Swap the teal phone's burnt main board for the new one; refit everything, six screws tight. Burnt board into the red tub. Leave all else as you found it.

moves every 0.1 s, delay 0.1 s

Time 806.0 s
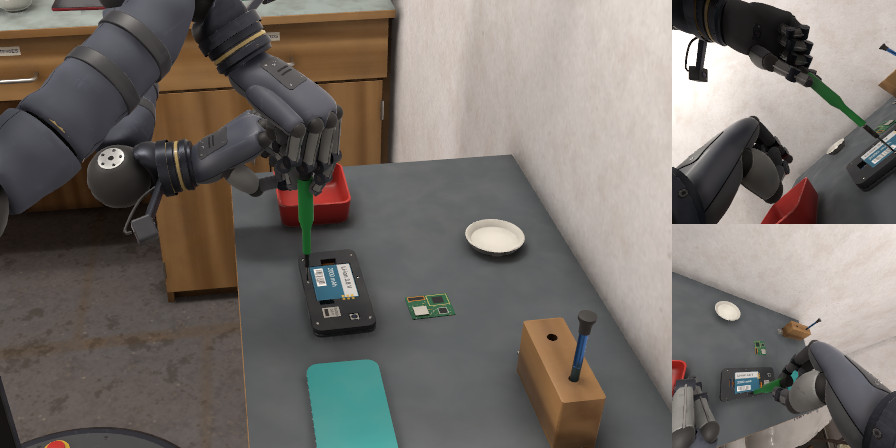C534 R495617445499600492590497456003t516534624i516559625m506545563r490543556l478542550e424596401 L496632474585549518449586507000t521456580i518452625m506457574r490460567l478461560e435597540

R500502500
R500502500
R500502500
hold
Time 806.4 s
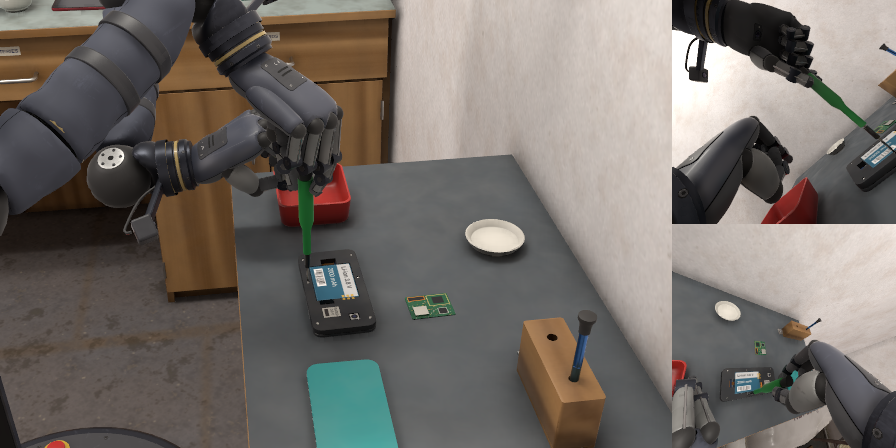C534 R495617445499600492590497456003t516534624i516559625m506545563r490543556l478542550e424596401 L496632474585549518449586507000t521456580i518452625m506457574r490460567l478461560e435597540

hold
R500502500
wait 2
R499503500500499501500
R499503500500494501500
R499502499500487500500
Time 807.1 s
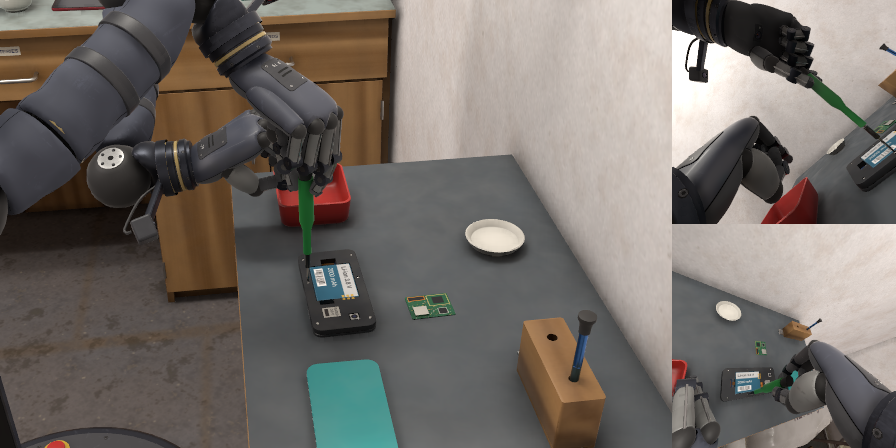C534 R495617445499600493591498459002t516534624i516559625m506545563r490543556l478542550e423596400 L495632474585549518449586507000t521456580i518452625m506457574r490460567l478461560e435597540

R499503499500479500500e498492472
R499503499500473500500
R500503499500470501500
R500503499500470501500
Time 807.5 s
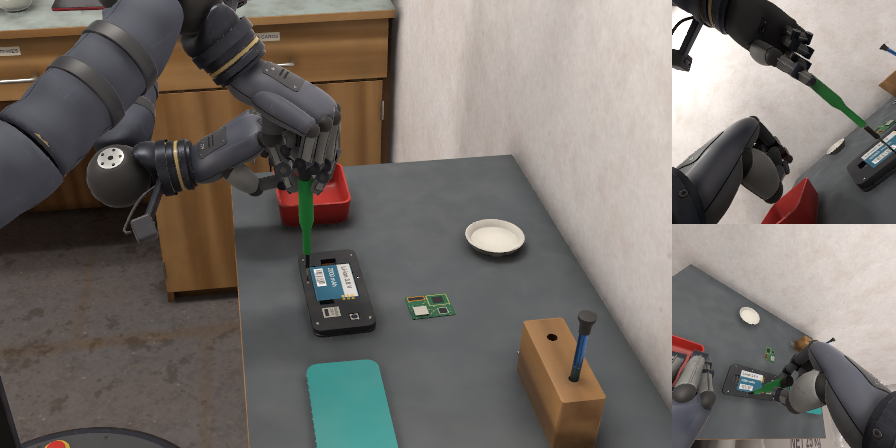C534 R495617445502600492599497488002t516534624i516559625m506545563r490543556l478542550e423593391 L495632474585549518449586507000t521456580i518452625m506457574r490460567l478461560e435597540

R500503499500470501500
R499503500501470500500
R499503500501475500500
R499502499500482501500
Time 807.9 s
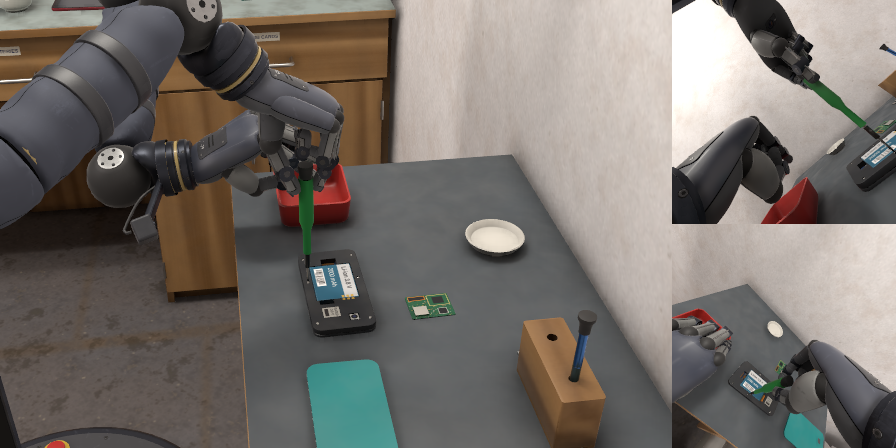C534 R495617445505600494595497531002t516534624i516559625m506545563r490543556l478542550e424586377 L495632474585549518449586507000t521456580i518452625m506457574r490460567l478461560e435597540

R500503499500490501500
hold
hold
hold
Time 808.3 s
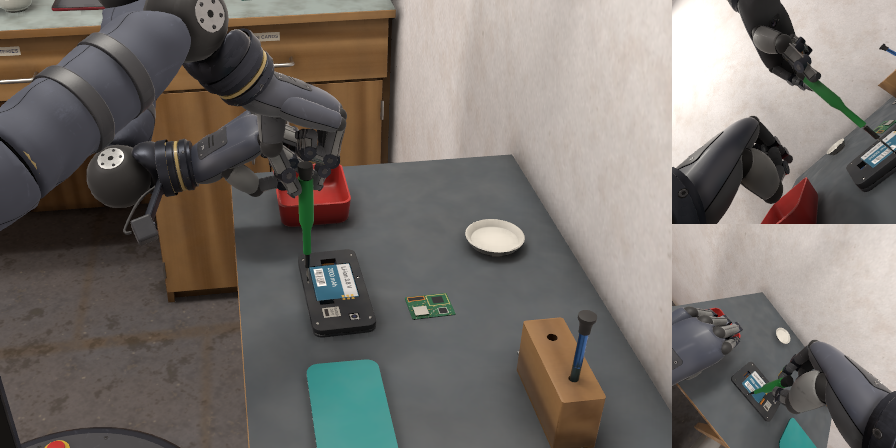C534 R495617445505600495591498542002t516534624i516559625m506545563r490543556l478542550e425583372 L495632474585549518449586507000t521456580i518452625m506457574r490460567l478461560e435597540

R500503499500494500500
R500503499500487500500
R500503499500479500500
R499503499500473501500
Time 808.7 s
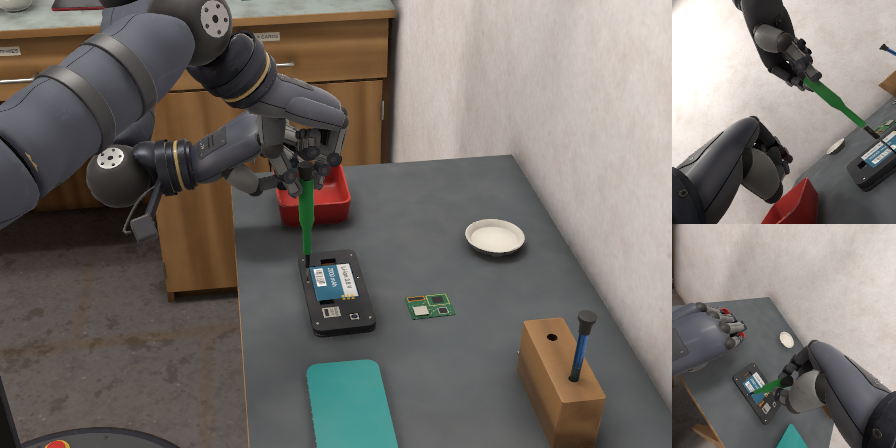C534 R495617445506600495584497553002t516534624i516559625m506545563r490543556l478542550e425581370 L495632474585549518449586507000t521456580i518452625m506457574r490460567l478461560e435597540

R500503499500470501500
R500503499500469500500
R500503499500469500500
R500503499500471501500
